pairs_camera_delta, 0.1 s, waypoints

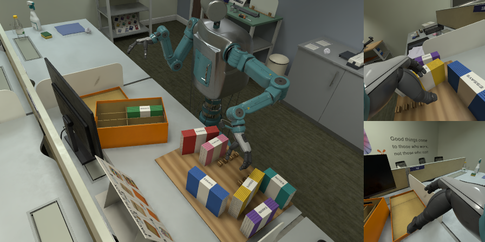R -286 -425 1696, -34 94 -6, -94 -33 10, 96, tips 15 -12 123, 21 106 124, 4 106 125. L 240 187 1200, -35 87 35, -71 -49 51, 63, tips 15 -8 125, 21 -86 125, 4 -86 126. Base. Camera 1862, 7 -76 -65

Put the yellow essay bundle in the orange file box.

R: position x=-1 y=+1 z=+0 rotation rx=-0.1 ry=+0.3 rz=+0.1 thumb thumb_x=+0 thumb_y=+0 thumb_z=+0 index index_x=+0 index_y=+0 index_z=+0 middle middle_x=+0 middle_y=+0 middle_z=+0 | L: position x=+60 y=+46 z=-40 rotation rx=+0.1 ry=-3.6 rz=-3.2 grip=+1 thumb thumb_x=+0 thumb_y=+0 thumb_z=+0 index index_x=+0 index_y=+0 index_z=+0 middle middle_x=+0 middle_y=+0 middle_z=+0 | base forward=+0 left=+0 turn_left=+0.0
